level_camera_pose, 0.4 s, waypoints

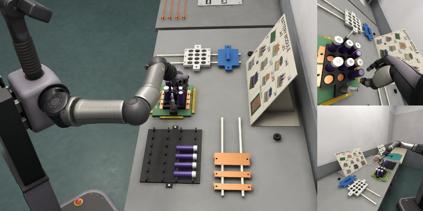R -18 1145 1361, 2 100 -4, 81 0 58, 14, tips 13 21 105, 13 57 105, 5 38 54, -8 36 47. Base. Camera 1263, -6 67 74, 100 9 0
R496786590502600496581500558014t500500500i500500500m500500500r500500500 B500500500

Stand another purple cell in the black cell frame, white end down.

R494789560527596491549495587014i499501500m500499508r500498508
